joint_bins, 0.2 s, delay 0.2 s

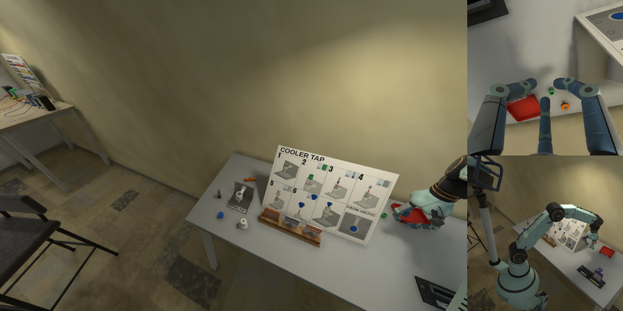R joints 40 36 78 7 61 -72, 439 -370 111, 0 1 -100, 87 49 0, 33, tips 0 -24 146, 21 12 146, -21 12 147. Torso joints 267. Base. Camera 57 222 666, 76 11 -65, 15 -99 0

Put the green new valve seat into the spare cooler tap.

124 143 108 127 133 140 59 128 128 128 128 128 128 128 128 128 128 128 128 128
